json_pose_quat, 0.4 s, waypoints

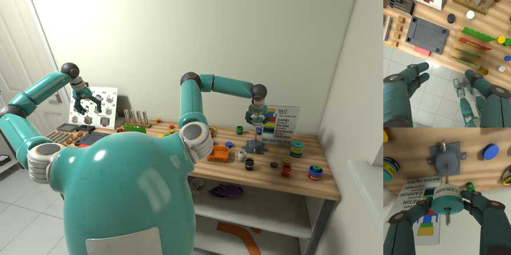R 375 -618 182, 43 -27 -86, 53 85 0, 49, tips 0 -33 145, 12 33 146, -12 33 147. L 546 245 284, 25 -5 -97, -16 -99 1, 70, tips 0 44 145, 12 -43 146, -12 -43 146. Base. Camera -528 -148 708, 87 -11 -49, -16 -99 -6
{"right": {"position": [0.375, -0.618, 0.182], "rotation": [0.250, 0.264, 0.929, -0.074], "gripper": 0.049, "thumb": [0.000, -0.033, 0.145], "index": [0.012, 0.033, 0.146], "middle": [-0.012, 0.033, 0.147]}, "left": {"position": [0.546, 0.245, 0.284], "rotation": [0.014, 0.988, -0.080, 0.128], "gripper": 0.070, "thumb": [0.000, 0.044, 0.145], "index": [0.012, -0.043, 0.146], "middle": [-0.012, -0.043, 0.146]}, "base": [0.000, 0.000, 0.000]}

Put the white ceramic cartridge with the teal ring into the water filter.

{"right": {"position": [0.375, -0.618, 0.112], "rotation": [0.253, 0.263, 0.928, -0.076], "gripper": 0.034, "thumb": [0.000, -0.020, 0.142], "index": [0.012, 0.022, 0.144], "middle": [-0.012, 0.022, 0.145]}, "left": {"position": [0.546, 0.244, 0.285], "rotation": [0.010, 0.988, -0.079, 0.130], "gripper": 0.069, "thumb": [0.000, 0.044, 0.146], "index": [0.012, -0.042, 0.146], "middle": [-0.012, -0.042, 0.146]}}
